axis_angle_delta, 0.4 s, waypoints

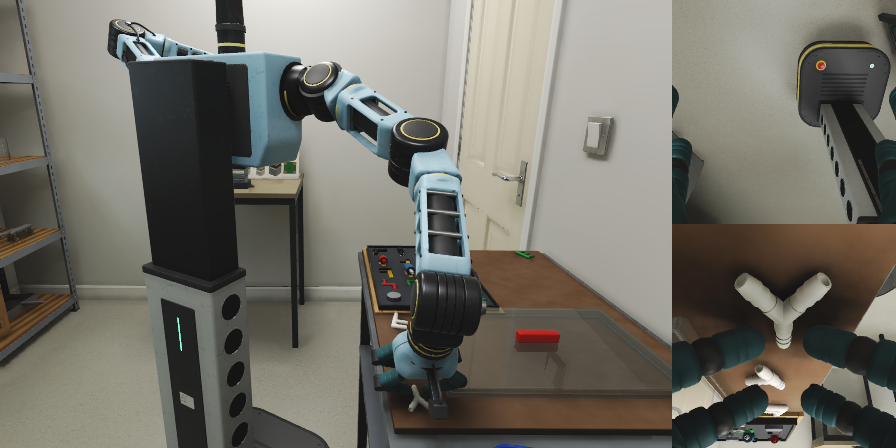R -178 -540 22, 44 27 -86, -54 84 -1, 17, tips 19 -16 109, 19 17 109, -19 17 109, -19 -16 109. L 367 299 294, 0 0 -100, 0 -100 0, 112, tips 19 66 131, 19 -66 131, -19 -66 131, -19 66 131. Base. Camera -708 -707 430, 83 48 -29, 50 -87 1

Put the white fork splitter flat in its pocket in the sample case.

right position: 0.0 0.0 -0.1; rotation: 0.86 0.45 0.25 0.4; gripper: 0.6; thumb: 0.0 0.5 0.0; index: 0.0 -0.5 0.0; middle: 0.0 -0.5 0.0; ring: 0.0 0.5 0.0
left position: 0.0 -0.1 0.0
base: 0.0 0.0 0.0
